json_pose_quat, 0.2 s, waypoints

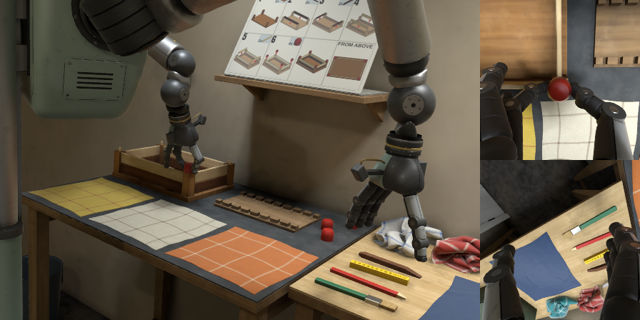R 508 -380 168, 0 0 -100, 0 100 0, 126, tips 0 -75 145, 23 74 147, 0 74 147, -23 74 147. L 428 322 102, 31 14 -94, 34 -94 -3, 23, tips 0 20 143, 23 -77 145, 0 -20 146, -23 -78 145. Base. Camera -138 -969 480, 48 85 -24, 88 -47 9
{"right": {"position": [0.508, -0.380, 0.168], "rotation": [0.001, 0.000, -1.000, -0.001], "gripper": 0.126, "thumb": [0.000, -0.075, 0.145], "index": [0.023, 0.074, 0.147], "middle": [0.000, 0.074, 0.147], "ring": [-0.023, 0.074, 0.147]}, "left": {"position": [0.428, 0.322, 0.102], "rotation": [0.045, -0.971, -0.167, -0.168], "gripper": 0.023, "thumb": [0.000, 0.020, 0.143], "index": [0.023, -0.077, 0.145], "middle": [0.000, -0.020, 0.146], "ring": [-0.023, -0.078, 0.145]}, "base": [0.000, 0.000, 0.000]}

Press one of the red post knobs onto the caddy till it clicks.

{"right": {"rotation": [0.001, 0.000, -1.000, 0.000]}, "left": {"rotation": [0.045, -0.970, -0.168, -0.168], "gripper": 0.022, "thumb": [0.000, 0.021, 0.143], "index": [0.023, -0.078, 0.145], "middle": [0.000, -0.021, 0.146]}}
